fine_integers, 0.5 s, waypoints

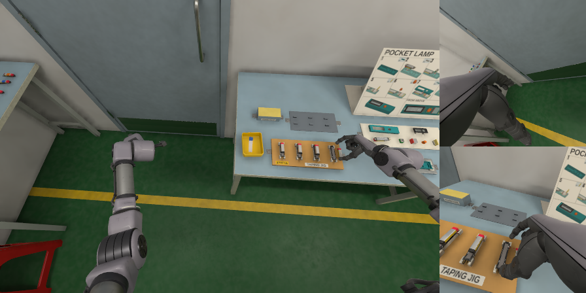R 386 -610 877, 14 38 -91, 89 -46 -5, 39, tips 15 9 124, 24 83 126, 5 43 74, -11 40 66, -27 38 59. L 663 219 833, 3 20 -98, -93 -34 -10, 96, tips 15 12 123, 26 -105 124, 5 -106 125, -16 -106 122, -40 -102 103. Base. Camera 218 -18 1644, 40 -12 -91, -29 -96 0
38605,-61006,87706,-24395,-14596,-4717,3898,1522,947,12449,2380,8348,12578,500,4341,7399,-1131,4006,6583,-2703,3755,5933,66310,21852,83349,-24315,16830,1324,9600,1503,1196,12310,2592,-10541,12444,500,-10618,12530,-1611,-10632,12169,-3972,-10201,10319,0,0,0

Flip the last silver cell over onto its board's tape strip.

38583,-63969,86156,-23532,-14119,-5973,3891,1514,958,12450,2397,8325,12578,500,4342,7410,-1133,4005,6592,-2705,3754,5942,66313,21878,83345,-24315,16828,1330,9600,1500,1194,12310,2592,-10540,12445,500,-10616,12531,-1612,-10632,12169,-3972,-10201,10319,1,-15,0
